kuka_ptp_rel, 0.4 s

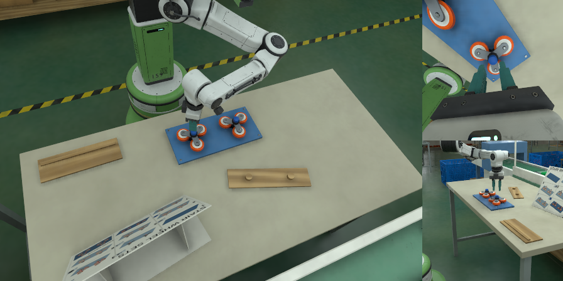R joints -59 74 99 130 -73 -93 51, 624 -38 120, 0 0 -100, 84 -54 0, 31. Torso joints 461. Base. Camera 1209 -295 1041, -45 27 -85, 39 92 8

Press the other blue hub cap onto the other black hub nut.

PTP_REL {A1 -0.77, A2 5.42, A3 -7.14, A4 9.25, A5 -9.69, A6 -3.04, A7 -7.66}
GRIP(69.9)
